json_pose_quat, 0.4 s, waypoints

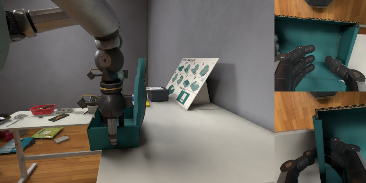R 516 -95 32, 1 2 -100, 2 100 2, 3, tips 0 -9 143, 23 11 146, 0 12 146, -23 12 146. L 520 59 95, 1 -1 -100, 1 100 -1, 20, tips 0 19 144, 23 -20 146, 0 -19 146, -23 -18 146. Base. Camera 538 -509 269, 12 97 -22, 99 -12 -1
{"right": {"position": [0.516, -0.095, 0.032], "rotation": [0.004, 0.011, 1.000, 0.011], "gripper": 0.003, "thumb": [0.000, -0.009, 0.143], "index": [0.023, 0.011, 0.146], "middle": [0.000, 0.012, 0.146], "ring": [-0.023, 0.012, 0.146]}, "left": {"position": [0.520, 0.059, 0.095], "rotation": [0.007, 0.006, 1.000, -0.005], "gripper": 0.020, "thumb": [0.000, 0.019, 0.144], "index": [0.023, -0.020, 0.146], "middle": [0.000, -0.019, 0.146], "ring": [-0.023, -0.018, 0.146]}, "base": [0.000, 0.000, 0.000]}

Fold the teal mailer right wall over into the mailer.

{"right": {"position": [0.515, -0.096, 0.027], "rotation": [0.002, 0.012, 1.000, -0.020], "gripper": 0.000, "thumb": [0.000, 0.014, 0.128], "index": [0.023, 0.000, 0.141], "middle": [0.000, 0.000, 0.141], "ring": [-0.023, -0.001, 0.142]}, "left": {"position": [0.516, 0.136, 0.107], "rotation": [0.006, 0.006, 1.000, -0.001], "gripper": 0.023, "thumb": [0.000, 0.021, 0.145], "index": [0.023, -0.020, 0.147], "middle": [0.000, -0.020, 0.147], "ring": [-0.023, -0.020, 0.146]}}
